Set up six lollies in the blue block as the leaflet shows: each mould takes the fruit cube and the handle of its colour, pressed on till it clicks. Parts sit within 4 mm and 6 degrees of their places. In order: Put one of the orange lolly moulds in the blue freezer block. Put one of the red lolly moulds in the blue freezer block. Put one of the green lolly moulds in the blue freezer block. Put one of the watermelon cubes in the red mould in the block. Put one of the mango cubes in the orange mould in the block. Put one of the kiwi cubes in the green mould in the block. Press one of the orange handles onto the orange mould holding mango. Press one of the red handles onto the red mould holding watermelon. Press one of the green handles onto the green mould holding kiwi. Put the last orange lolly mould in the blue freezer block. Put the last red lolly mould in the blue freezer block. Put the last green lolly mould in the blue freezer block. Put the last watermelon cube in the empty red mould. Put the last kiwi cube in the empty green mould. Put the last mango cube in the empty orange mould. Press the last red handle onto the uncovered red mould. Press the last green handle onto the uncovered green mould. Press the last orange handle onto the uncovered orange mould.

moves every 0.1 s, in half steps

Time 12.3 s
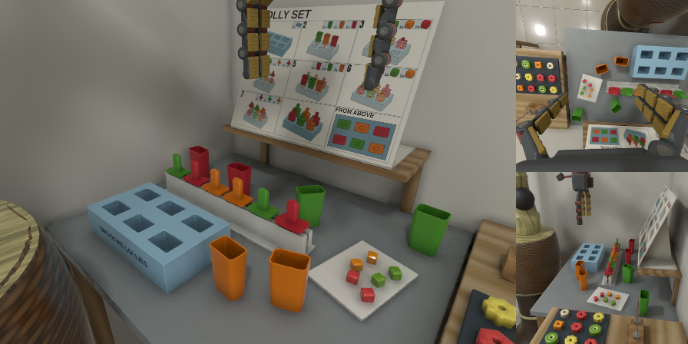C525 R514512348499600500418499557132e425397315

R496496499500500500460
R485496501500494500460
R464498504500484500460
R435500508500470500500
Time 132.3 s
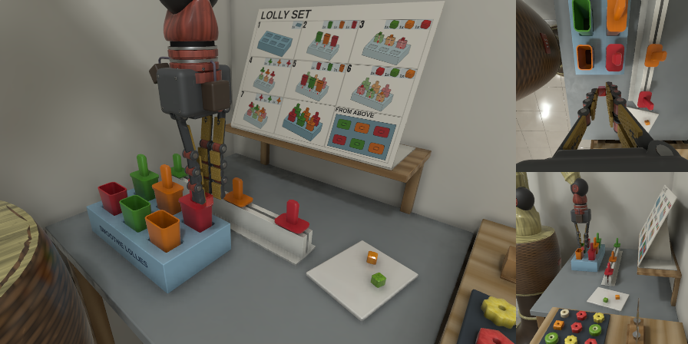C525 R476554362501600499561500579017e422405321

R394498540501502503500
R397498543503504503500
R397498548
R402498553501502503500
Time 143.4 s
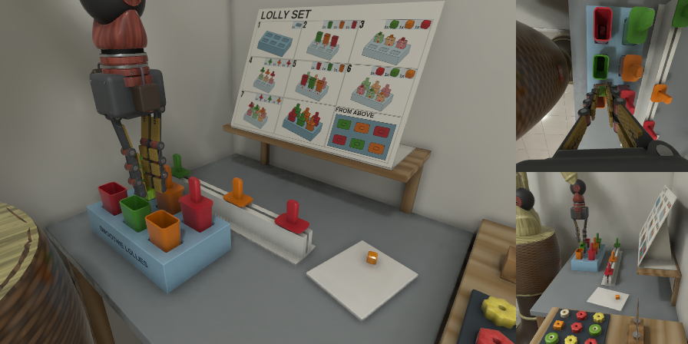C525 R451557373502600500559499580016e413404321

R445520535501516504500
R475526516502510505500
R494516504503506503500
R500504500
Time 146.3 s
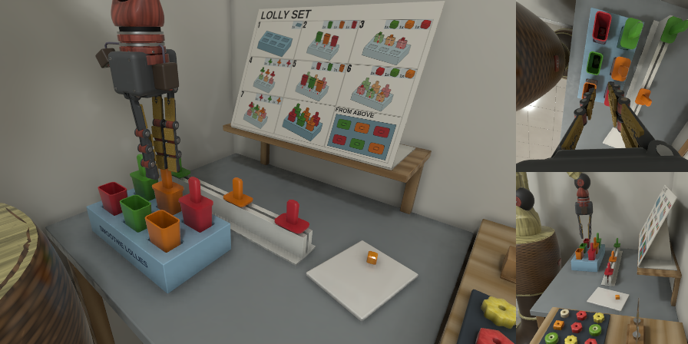C525 R460549376500600501539499592026e414402320

R598492487498464499500
R595496486498464499500
R592498487499462497500
R592498487499462497500
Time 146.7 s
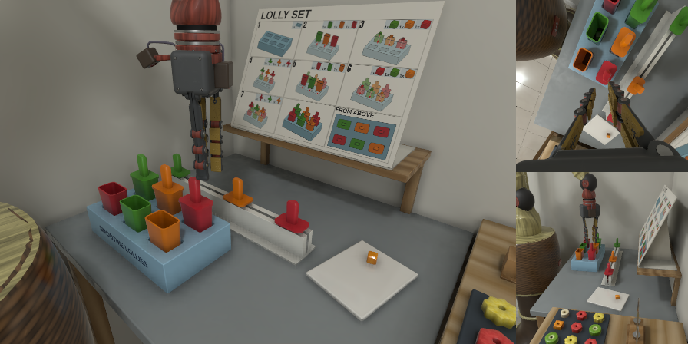C525 R480549373499600500513500599027e423404325

R591498489499462497500
R590500488499462497500
R588500487499462497500
R587498489501462498500
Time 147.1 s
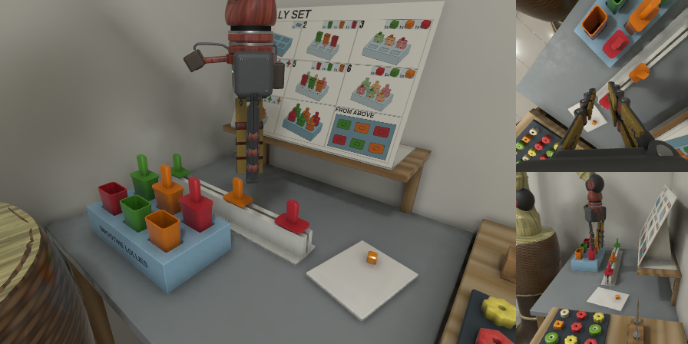C525 R499549371499600500485500599027e434407329

R587498489501464498500
R585498489499464497500
R585498489499462497500
R584498490501462498500
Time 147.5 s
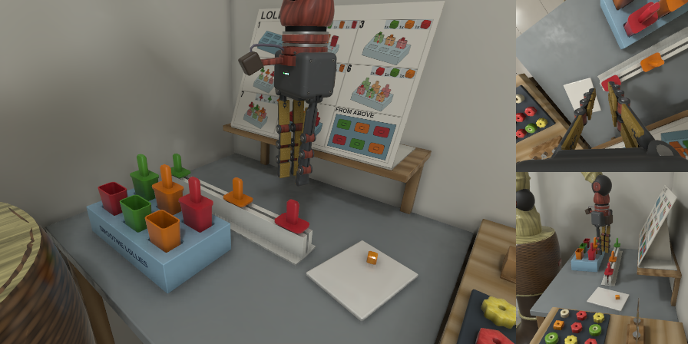C525 R518549369500600500458500591026e446411331

R586498491501464498500
R587502489499464497500
R587510489498462499500
R584524490499462497500
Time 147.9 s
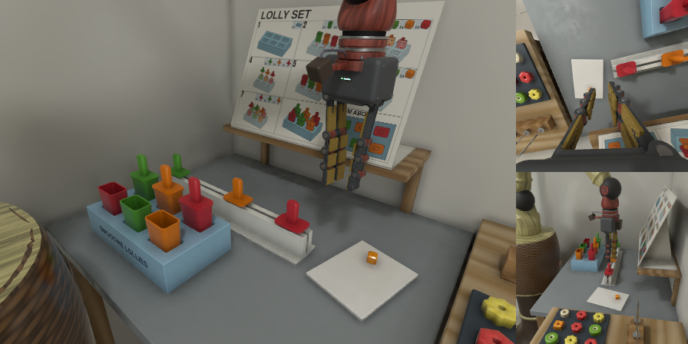C525 R537551367499600500435499576027e458417333

R578540490501464498500
R567560492501464498500
R553576494501464498500
R535588498499466497500
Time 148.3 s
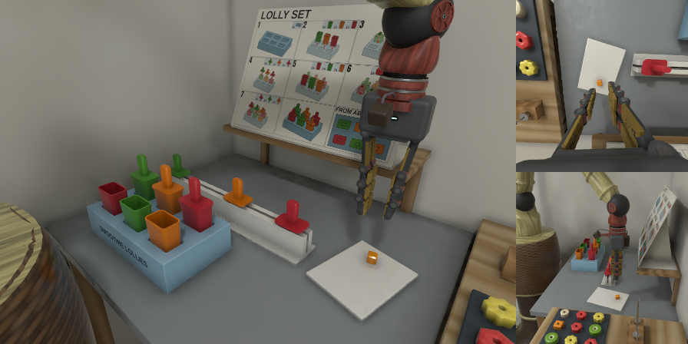C525 R551566366499600500417499556026e473428335

R520586499499468497500
R506568500501476496500
R501542498501486496500
R496516499
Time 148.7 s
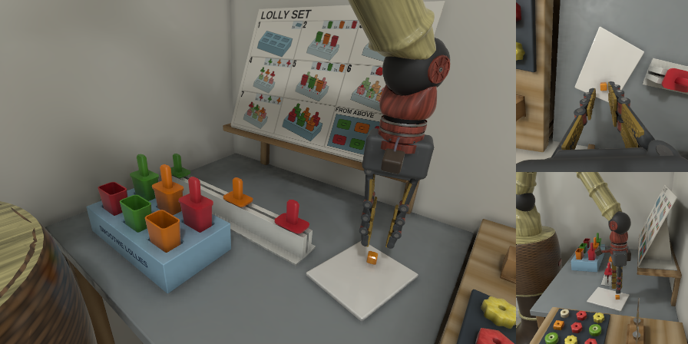C525 R553579365500600500410500543026e480438338

hold
R496496501
hold
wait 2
R496496501
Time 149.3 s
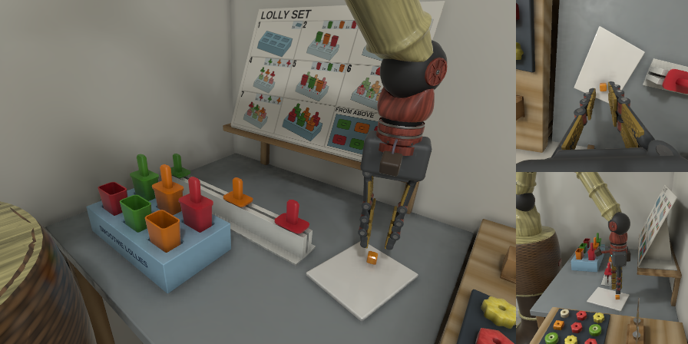C525 R553579366500600500410500543026e480438338

R494494500
hold
hold
hold
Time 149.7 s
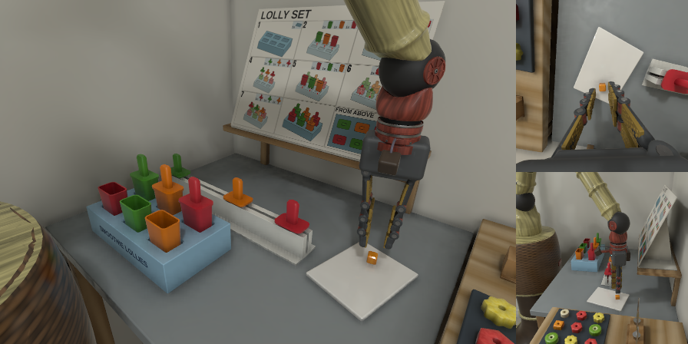C525 R552579366500600500410500543026e479437338

R499508504
R498520506500498500500
R497532503
R497532501
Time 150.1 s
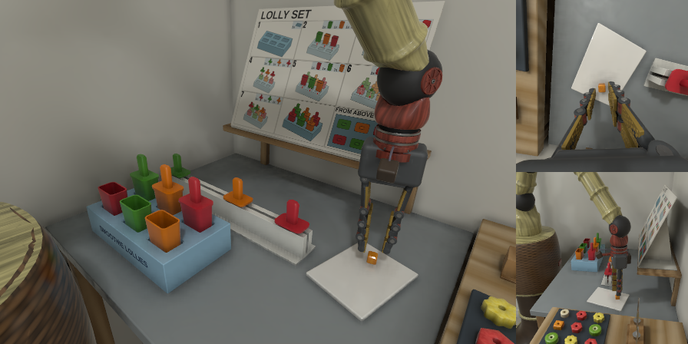C525 R552583367500600500409500542026e481440339

R498524499
R500510500
R498502499
hold
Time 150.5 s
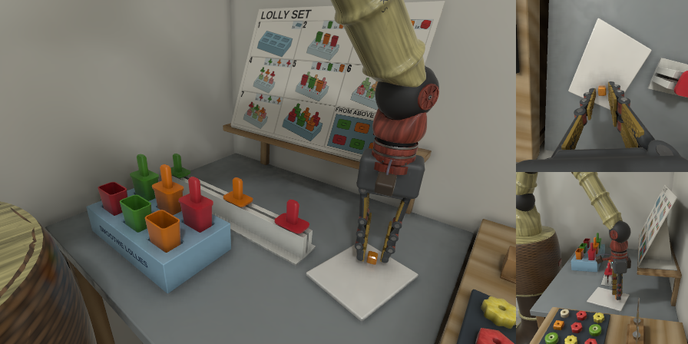C525 R553587367500600500409500542026e483443339

R496498499500500500490
hold
R498496499
hold
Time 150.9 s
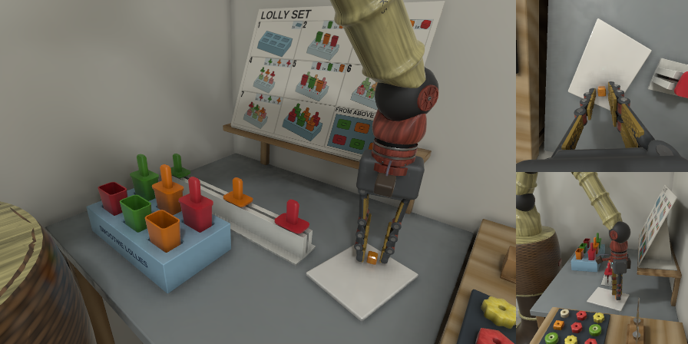C525 R553588366500600500409500542024e483443339

hold
hold
hold
hold
R494476500500498500500
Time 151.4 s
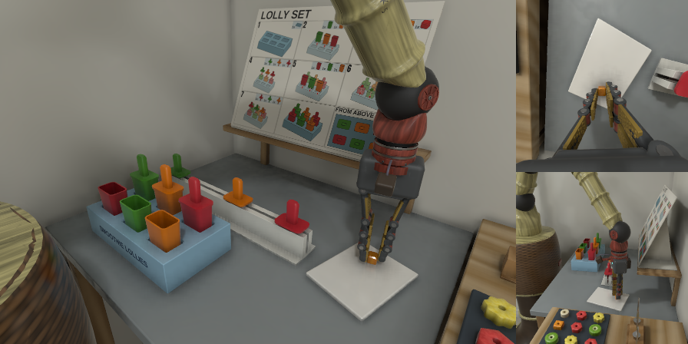C525 R553588367500600500409500542017e483443339

R485454499500492500500
R456438499501482498500
R422438497500472500500
R403446497500464500500
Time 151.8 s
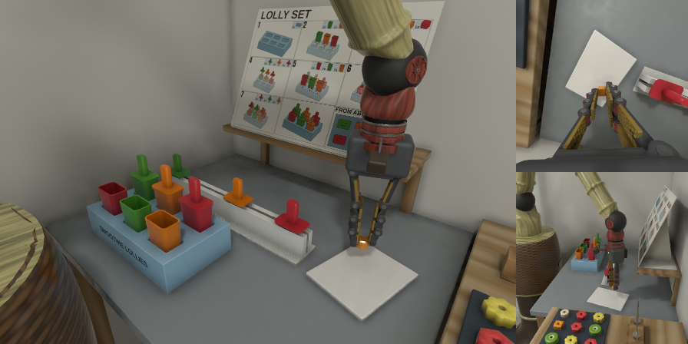C525 R544577366501600500405500531017e474433337

R401458498499462502500
R401470496499462502500
R403474497499462502500
R405474497499462502500
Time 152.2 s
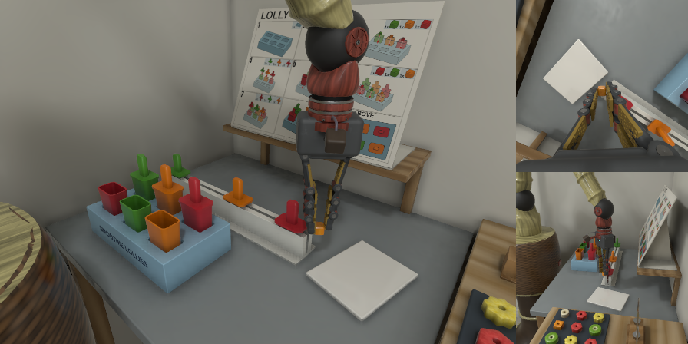C525 R524570366501600500400501504017e460422335

R405474497499462502500
R408476496499460502500
R408476496499460502500
R408476496499462502500
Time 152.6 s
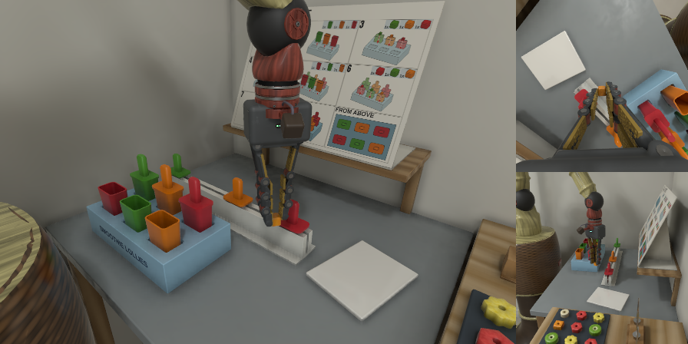C525 R504565365501600500403501475017e446414332

R407476498499462502500
R407476498499462502500
R405474497501462503500
R401476496501462503500
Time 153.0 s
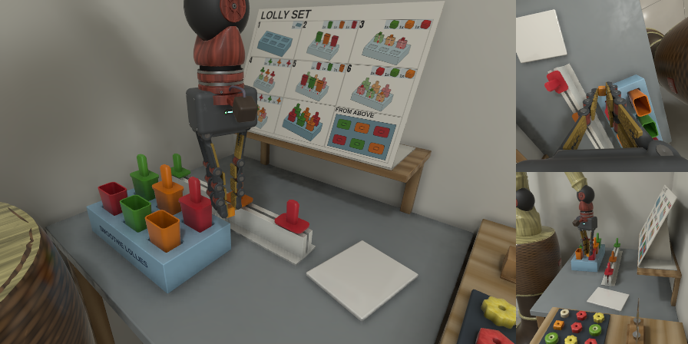C525 R485560365501600500414501449017e432407328

R397480496499462502500
R397490496499464502500
R405500497499468502500
R435512497501476503500
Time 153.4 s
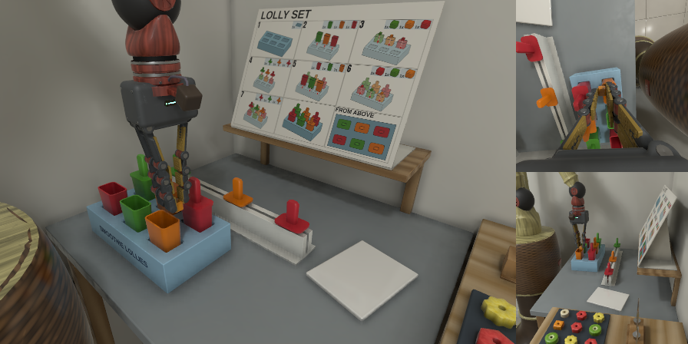C525 R464558364501600500430501429017e418404322

R467520498501486503500
R488514498
R498504499
hold
